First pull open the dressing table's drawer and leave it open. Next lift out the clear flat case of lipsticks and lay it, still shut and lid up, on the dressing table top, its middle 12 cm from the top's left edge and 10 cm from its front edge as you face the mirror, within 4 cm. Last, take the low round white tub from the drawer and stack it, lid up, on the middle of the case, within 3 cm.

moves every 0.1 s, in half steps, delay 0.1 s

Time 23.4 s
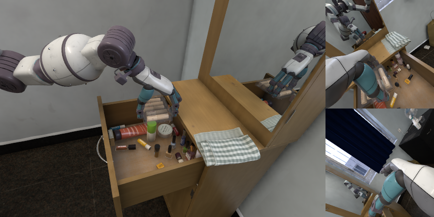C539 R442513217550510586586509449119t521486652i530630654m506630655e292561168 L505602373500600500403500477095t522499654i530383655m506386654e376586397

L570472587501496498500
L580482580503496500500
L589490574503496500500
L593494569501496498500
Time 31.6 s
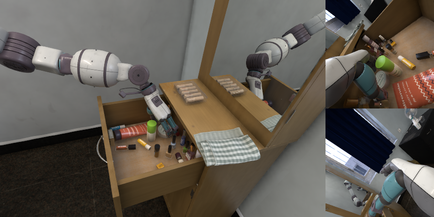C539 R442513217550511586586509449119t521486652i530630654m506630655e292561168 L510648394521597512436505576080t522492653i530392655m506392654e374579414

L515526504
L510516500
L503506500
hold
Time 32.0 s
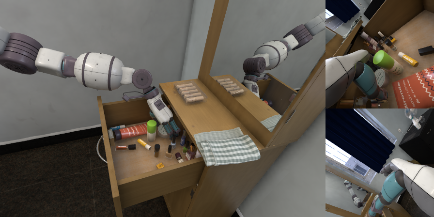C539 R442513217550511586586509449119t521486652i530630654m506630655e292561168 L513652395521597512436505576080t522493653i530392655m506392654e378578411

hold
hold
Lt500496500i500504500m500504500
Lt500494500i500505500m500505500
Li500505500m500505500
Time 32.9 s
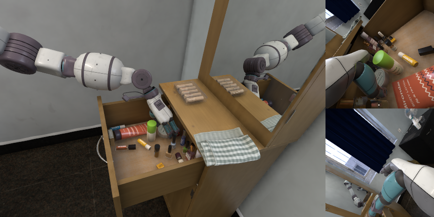C539 R442513217550511586586509449119t521486652i530630654m506630655e292561168 L513652395522597512436505576064t522485653i530401655m506400654e377578411

Lt500501500i500505500m500505500
Lt500496500i500502500m500501500
Lt500488499i500505499m500501499
Lt501480498i500509499m500503499
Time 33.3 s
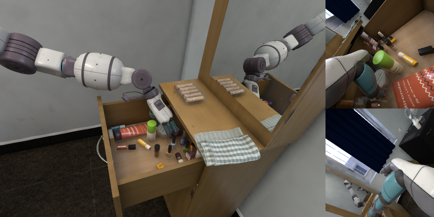C539 R442513217550510586586509449119t521486652i530630654m506630655e292561168 L513652395522597512436505576062t522485653i530403655m506403655e377578411

Lt501480498i500511499m500505499
L497490500500502500500t501480498i500513499m500508499
L492474501501504498500i499514498
L485458504502504497500
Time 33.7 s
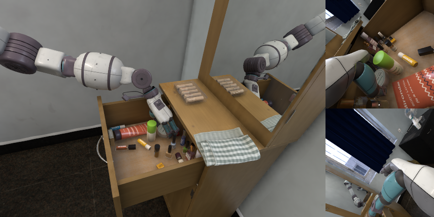C539 R442513217550511586586509449119t521486652i530630654m506630655e292561168 L512651395522597512436505577059t521482653i530403655m505403654e377578411

L481450506502506494500
L481444508503506492500
L480442510503506492500
L478436509502506494500e469496535
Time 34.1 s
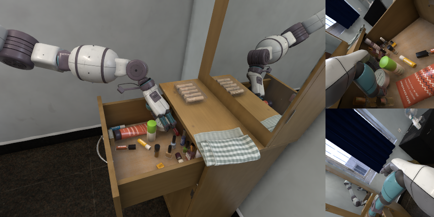C539 R442513217550510586586509449119t521486652i530630654m506630655e292561168 L508639396527595514440506579059t521482653i530404655m505403654e370578419

L474428511501506496500
L474418508
L471412508
L474402505
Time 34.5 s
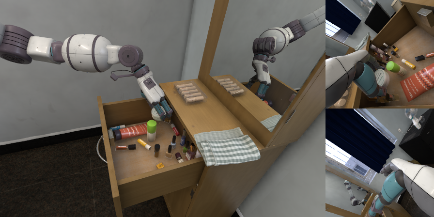C539 R442513217550510586586509449119t521486652i530630654m506630655e292561168 L504626398530594514442507581059t521482653i530404655m505404654e365576425

L474392501
L484384501e503468532
L501382506
L534400515498498503500
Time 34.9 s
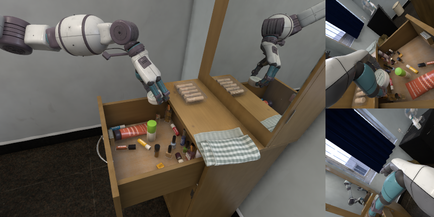C539 R442513217550510586586509449119t521486652i530630654m506630655e292561168 L500602399530594514442507581059t521482653i530404655m505404654e363569435

L572432527497494508500
L601468535497494508500
L610488537497494508500
L605498536498494506500e597450457
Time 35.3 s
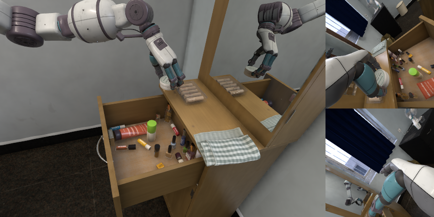C539 R442513217550511586586509449119t521486652i530630654m506630655e292561168 L514593404526596513439506579059t521482653i530404655m505404654e376562433

L598502536499494504500
L588510533499494502500
L566524522499496502500
L543534512
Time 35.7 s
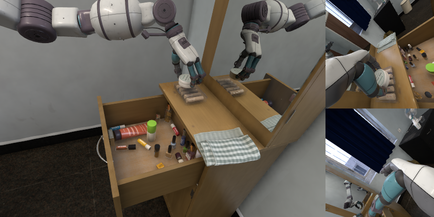C539 R442513217550511586586509449119t521486652i530630654m506630655e293562168 L533594411521597512436505577059t521482653i530404655m505404654e395552423

L521528506
hold
hold
hold
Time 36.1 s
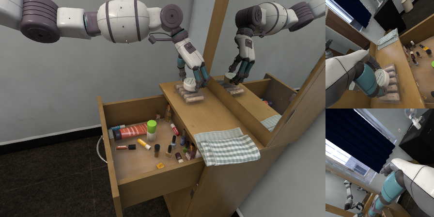C539 R442513217550511586586509449119t521486652i530630654m506630655e292562168 L537598412521597512436504577059t521482653i530404655m505404654e401549417

hold
hold
hold
L500500503
hold
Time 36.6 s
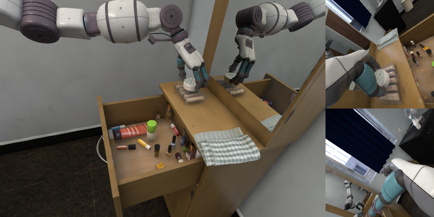C539 R442513217550511586586509449119t521486652i530630654m506630655e292562168 L537598412521597512436504577059t521482653i530404655m505404654e401550417

hold
hold
L500504500
L500508500
L498510499
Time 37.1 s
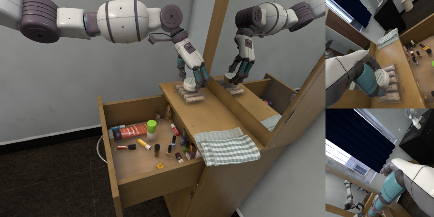C539 R442513217550511586586509449119t521486652i530630654m506630655e292562168 L537599412521597512436504577059t521482653i530404655m505404654e401549417

L500510500
L500510500
L500510500
L500508500
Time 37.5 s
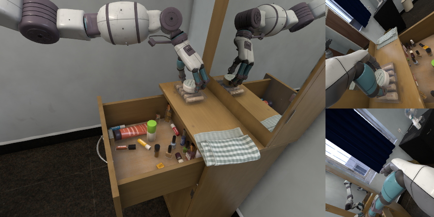C539 R442513217550511586586509449119t521486652i530630654m506630655e292562168 L537601412521597512436504577059t521482653i530404655m505404654e401550417

L500508500
L500508500
L500512500
L500500500
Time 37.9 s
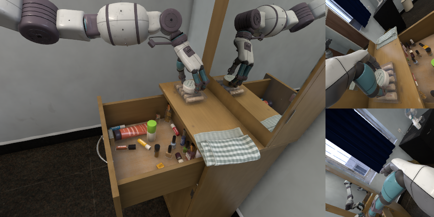C539 R442513217550510586586509449119t521486652i530630654m506630655e292562168 L537601412521597512436504577059t521482653i529404655m505403654e401550416

hold
hold
hold
hold
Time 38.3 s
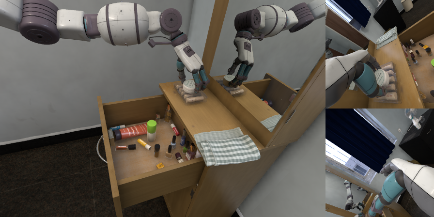C539 R442513217550511586586509449119t521486652i530630654m506630655e292562168 L537601412521597512436504577059t521482653i529404655m505404654e401550417

hold
Lt501488498i500508499m501504499
Lt500498500i500501500m500501500
Lt500501500i500499500m500499500
hold
Li500499500m500499500
Lt500501500i500499500m500499500
Lt500504500i500496500m500496500
Lt500507500i500492500m500492500
